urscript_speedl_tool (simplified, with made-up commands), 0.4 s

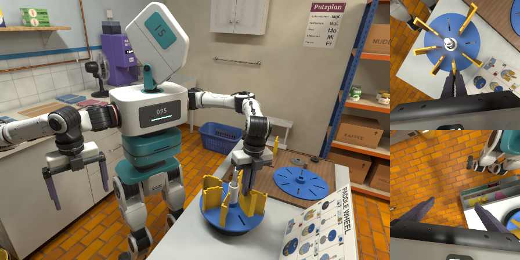R -335 507 555, 0 100 0, 80 0 59, 128. L 201 551 644, 0 100 0, 96 0 30, 5. Base. Camera 768, 1 44 90, 100 -3 0

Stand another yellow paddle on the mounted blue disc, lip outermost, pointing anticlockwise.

right: speedl(in_tool([0.000, 0.000, 0.000, 0.00, 0.00, 0.00]), a=5)
right: rq_move(0)
left: speedl(in_tool([0.000, -0.001, 0.027, 0.00, 0.00, 0.00]), a=5)
left: rq_move(254)
set_base([0.000, 0.000, 0.000])
